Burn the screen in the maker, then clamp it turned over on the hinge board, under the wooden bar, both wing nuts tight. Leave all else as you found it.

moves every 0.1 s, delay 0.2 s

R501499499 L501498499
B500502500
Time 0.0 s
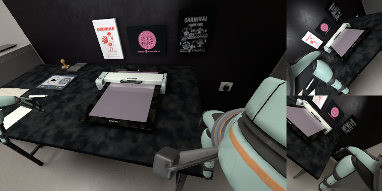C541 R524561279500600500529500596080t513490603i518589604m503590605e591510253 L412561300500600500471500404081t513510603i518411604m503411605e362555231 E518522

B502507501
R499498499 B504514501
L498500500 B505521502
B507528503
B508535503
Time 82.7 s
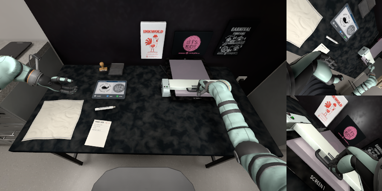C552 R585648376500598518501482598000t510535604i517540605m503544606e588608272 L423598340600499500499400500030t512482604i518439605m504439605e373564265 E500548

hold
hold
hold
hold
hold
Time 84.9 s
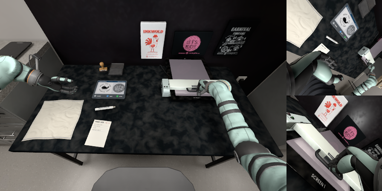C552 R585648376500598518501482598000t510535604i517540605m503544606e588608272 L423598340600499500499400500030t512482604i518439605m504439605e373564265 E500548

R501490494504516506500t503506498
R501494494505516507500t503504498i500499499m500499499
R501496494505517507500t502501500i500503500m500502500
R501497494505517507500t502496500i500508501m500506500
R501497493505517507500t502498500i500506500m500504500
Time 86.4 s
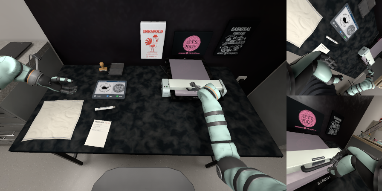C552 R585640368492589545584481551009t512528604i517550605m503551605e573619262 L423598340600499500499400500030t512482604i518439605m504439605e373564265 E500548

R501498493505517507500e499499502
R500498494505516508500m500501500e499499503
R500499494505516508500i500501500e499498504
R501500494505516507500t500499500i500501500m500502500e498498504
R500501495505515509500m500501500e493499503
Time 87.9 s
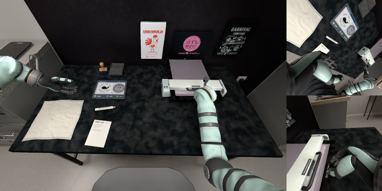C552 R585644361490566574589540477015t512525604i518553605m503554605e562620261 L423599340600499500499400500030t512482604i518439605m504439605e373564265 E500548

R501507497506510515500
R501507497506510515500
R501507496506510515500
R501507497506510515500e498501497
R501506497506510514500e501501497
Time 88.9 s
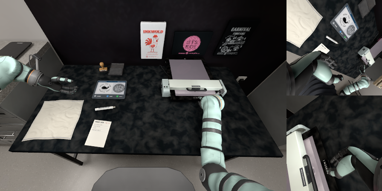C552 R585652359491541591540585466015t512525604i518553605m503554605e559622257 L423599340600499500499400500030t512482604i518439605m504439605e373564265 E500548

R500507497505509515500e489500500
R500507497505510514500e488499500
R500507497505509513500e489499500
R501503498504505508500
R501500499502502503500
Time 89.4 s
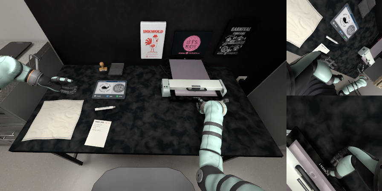C552 R585657358499529596508595471015t512525604i518553605m503554605e555622256 L423598340600499500499400500030t512482604i518439605m504439605e373564265 E500548

hold
hold
hold
R501499509
R501500519
R501501523
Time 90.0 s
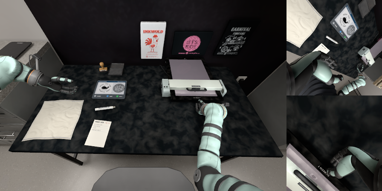C552 R585658358502526597500597474015t512525604i518553605m503554605e553622255 L423599340600499500499400500030t512482604i518439605m504439605e373564265 E500548

R501501521
R501499512
hold
R501498499
Rt501502500i500497500m500498500
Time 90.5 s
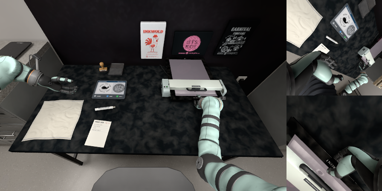C552 R585659368502526597500597474015t512525604i518553605m503554605e557619264 L423599340600499500499400500030t512482604i518439605m504439605e373564265 E500548

Rt501504500i500495500m500495500
Ri500495500
Rt500503500i500495500m500495500
Rt500503500i500495500m500495500
Rt500503500i500494500m500495500
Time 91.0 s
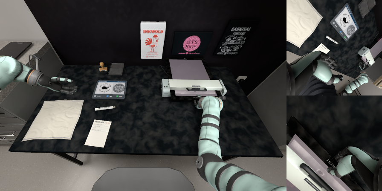C552 R585658369502526597500597474009t513528604i518549605m503550605e557619265 L423599340600499500499400500030t512482604i518439605m504439605e373564265 E500548

Rt500503501i500499500m500499500
Rt500503500i500500499m500501499
Rt500506498i500492497m500496498
Rt502519491i499482493m501491496
Rt504530482i498474487m501486493
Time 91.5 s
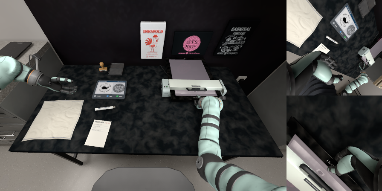C552 R585658369502526597500597474003t513531605i518547606m503547606e557619265 L423599340600499500499400500030t512482604i518439605m504439605e373564265 E500548

Rt505532480i498474485m501486493
Rt505532480i499473485
hold
hold
hold
hold
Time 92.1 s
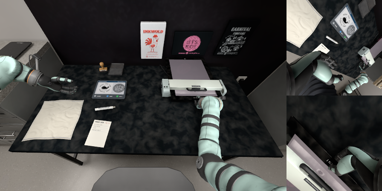C552 R585658369502526597500597474000t513534603i518544606m504545605e557619265 L423599340600499500499400500030t512482604i518439605m504439605e373564265 E500548

B494500500
B484500500
B473500500
B463501500
B454501500
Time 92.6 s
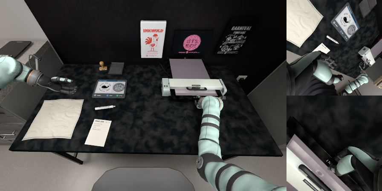C553 R585659368502526597500597474000t513533604i518543606m504544605e557618262 L423599339600499500499400501030t512482604i518439605m504439605e373564262 E500548

B446501500
B441501500
B437501500
B435501500
B436501500
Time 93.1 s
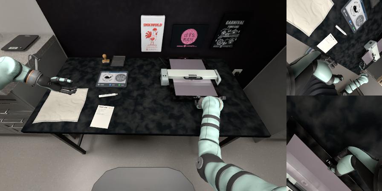C552 R585658368502525597500597475000t513533604i518544606m504544605e557619264 L423599339600499500499400500030t512482604i518439605m504439605e373564264 E500548

B438501500
B442501500
B448501500
B456500500
B466500500
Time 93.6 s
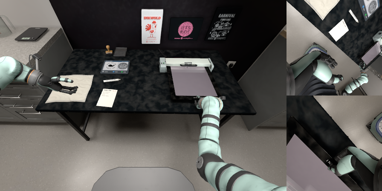C552 R585658369502525597500597475000t513533603i518544606m504544605e557619266 L423598340600499500499400500030t512482604i518439605m504439605e373564266 E500548

B476501500
B487501500
hold
hold
hold
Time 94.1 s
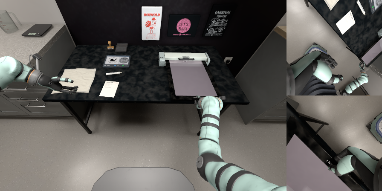C552 R585658370502525597500597475000t513533603i518544606m504544605e557619267 L423598341600499500499400500030t512482604i518439605m504439605e373565267 E500548

hold
hold
hold
hold
R500499500499500500500
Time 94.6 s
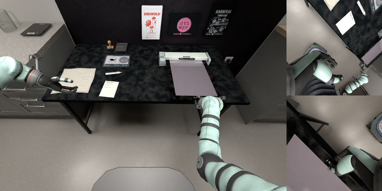C552 R585658368502525597500597475000t513533603i518544606m504544605e557619264 L423599340600499500499400500030t512482604i518439605m504439605e373564264 E500548

R501499500
hold
R501498496504500500500
R500497490511500500500e507510478
R500497485516500500500e512513466
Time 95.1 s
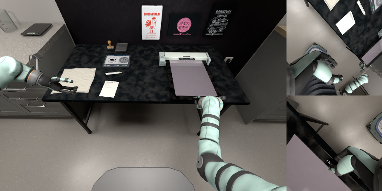C552 R585658369502526597500597474000t513533603i518544606m504544605e557618265 L423599340600499500499400500030t512482604i518439605m504439605e373564265 E500548

R501496483518500500500
R500496484519499500500
R500497485520499500500
R500497485519500499500t506534480i497476486
R500495483517500499500
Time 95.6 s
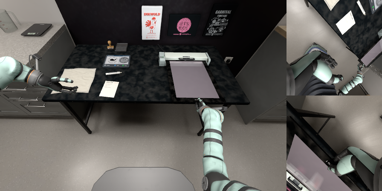C552 R585657362501498600500600502000t513532604i518543606m504544605e560624250 L423599340600499500499400500030t512482604i518439605m504439605e373564265 E500548

R501493479514500500500t505535479m500490494
R501490473509499501500
R499485471505499500500
R497482473504500500500
R496481479504497500500m501491495
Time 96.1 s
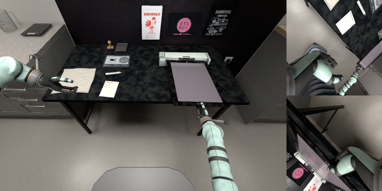C552 R585653352501473596500596527000t514531604i518543606m504543604e567626234 L423599340600499500499400500030t512482604i518439605m504439605e373564265 E500548

R495482488503491500500
R494482494503486500500e551491488
R493482498503484500500
R492482499502483501500m499489494
R491480500502483501500
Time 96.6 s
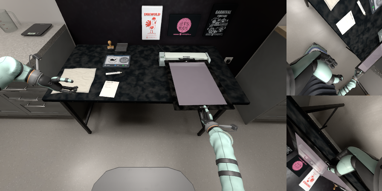C552 R582645342490471595497596529000t514531604i518543606m505544604e575625222 L423599340600499500499400500030t512482604i518439605m504439605e374564265 E500548

R490479500502483500500
R490480501502483500500
R490480501502484500500
R491480501502484500500
R490479502502484501500
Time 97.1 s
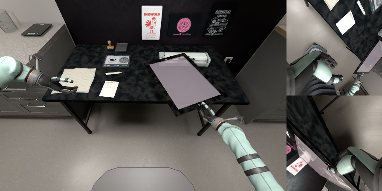C552 R576636342462471588488596526000t514531604i518543606m505544604e602614225 L423599340600499500499400500030t512482604i518439605m504439605e373564265 E500548

R490478502502483501500
R490479501502483501500
R490479502503484501500
R490479502502484501500
R490480501502484501500
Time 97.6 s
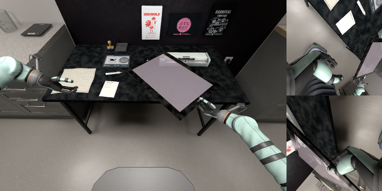C552 R569626342437471572480596521000t514531604i518543605m505544604e612605233 L423599340600499500499400500030t512482604i518439605m504439605e373564265 E500548

R490481501502484502500
R490481502501484502500
R489480502501484501500
R490480501501484501500
R490481501501484502500
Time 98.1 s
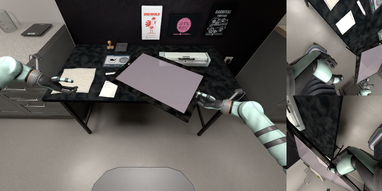C552 R563616343418471550474596514000t514531604i518543605m505544604e615600243 L423599340600499500499400500030t512482604i518439605m504439605e373564265 E500548

R489481501501485502500
R489481501501485502500
R489481501501484502500
R489481502501484502500
R489481502501484502500
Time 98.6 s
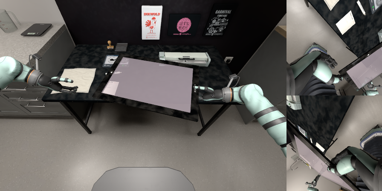C552 R557607343407471523471596506000t514531604i518543605m505544604e616594257 L423599340600499500499400500030t512482604i518439605m504439605e373564265 E500548

R491484501501487502500
R496490499
R499496498t505536478i497477487m499490495
hold
R500498499500500503500
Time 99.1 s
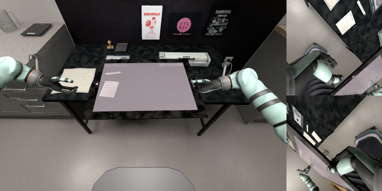C552 R552599343404470500470596500000t514531604i518543605m505544604e614589268 L423599340600499500499400500030t512482604i518439605m504439605e373564265 E500548

hold
R500498499
L509499501t500498500i500499500
L527499505501501500500t501492499i500503500m500502500e508514508
L539499508502501500500t500498500i500501500m500501500e512518513
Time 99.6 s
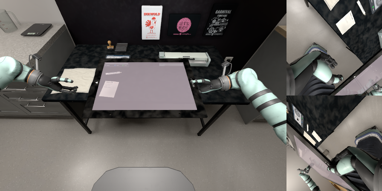C552 R552599343405470500470595500000t514531604i518543606m506544605e613589269 L423599340600499500499400500030t512482604i518439605m504439605e373564265 E500548

L541498508502500500500t500498500i500504500m500504500
R501498499500500503500 L536498505502500500500t500497500i500504500m500504500
L530498501m500504500
L521498498t500497500i500504500m500504500
R499498498 L510498498i500501500m500501500
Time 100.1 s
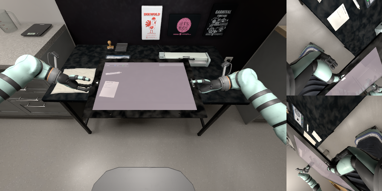C552 R552599343405469500469595499000t514531604i518543606m506544605e613589269 L441599344600499499499400498023t513478604i518442605m504442605e378570271 E500548

Lt501487496i500508498m500504499
Lt500501500i500501500m499500500
Lt501492498i500505499m500503499
Lt502484493i499511496m500507497
Lt504470484i499519491m501511495
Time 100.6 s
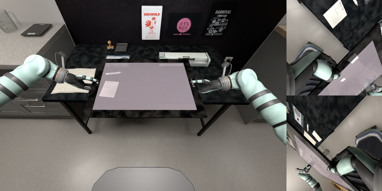C552 R552599343405469500469595499000t514531604i518543606m506545605e613589269 L447599344600499499499400497009t513469603i518449604m503447604e379571272 E500548

Lt503474485i499518491m501510496
Li500519491
Rt506536477i497477487 Lt503476486m500508497
Lt503475486i499519491m500509497
Lt504474485i500520490
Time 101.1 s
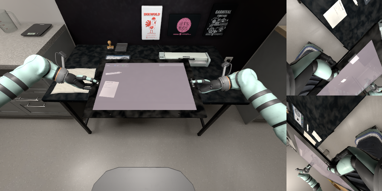C552 R552599343405469500469595499000t514531604i518543606m506545605e613589269 L447599344600499499499400497000t514464601i518452603m504451603e379571272 E500548

Lt504473484m500510496
hold
hold
L499499498
hold
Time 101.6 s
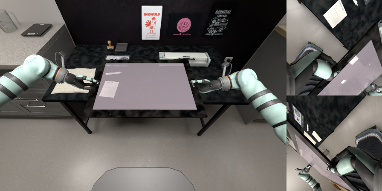C552 R552599343405469500469595499000t514531604i518543606m506545605e613589269 L447599344600499499499400497000t514464602i518453604m504452604e379571272 E500548

hold
R500497497508500502500 L499497497508500499500
R500497496516500502500 L499497495516500498500
R499497495519500503500 L499497494518500498500
R500496495519500503500 L499497494519501498500
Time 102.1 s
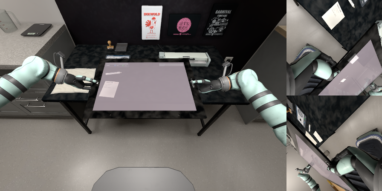C552 R552599343405470497469595507000t514531604i518543606m506545605e613590268 L447599343600499499498401489000t514464602i518453604m504453604e378572270 E500548

R500496496519500502500 L499497495519501498500
R500497497519500502500 L500497495518500498500
R500497496518500502500e492514493 L500497495518500498500
R500497496518500502500e491514493 L499497495519501498500
R500497495519499502500e490514494 L499497494519501498500
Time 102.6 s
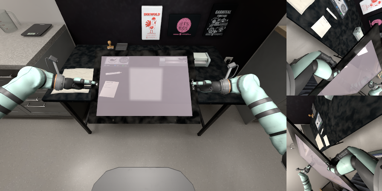C552 R552599341405472487470586541000t514531604i518543606m506545605e611596263 L447598341600496497496411455000t514464602i518453604m504453604e376578262 E500548

R500496495519499502500e490513495 L500497494518501498500
R500496495518500502500e489513495 L499497495518501498500
R500497496518500502500e488512496 L499497495519501499500
R500497496519499502500e488512497 L500497495519501499500
R500496495519499502500e488511498 L500497494518502498500
